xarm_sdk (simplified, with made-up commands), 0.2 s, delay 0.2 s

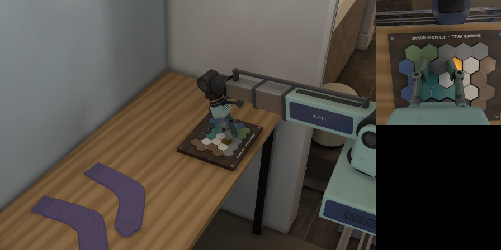R 581 -167 43, -46 1 -89, 2 100 0, 43. Base. Camera 41 1274 1194, 37 -72 -59, -89 -46 0
arm.set_servo_cartesian([580.9, -167.1, 42.5, 180.0, -27.3, 178.7])
arm.set_gripper_position(380)
base.move(0.0, 0.0, 0.0)

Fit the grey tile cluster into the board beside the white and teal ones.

arm.set_servo_cartesian([581.6, -167.1, 57.0, 179.8, -27.4, 178.8])
arm.set_gripper_position(464)
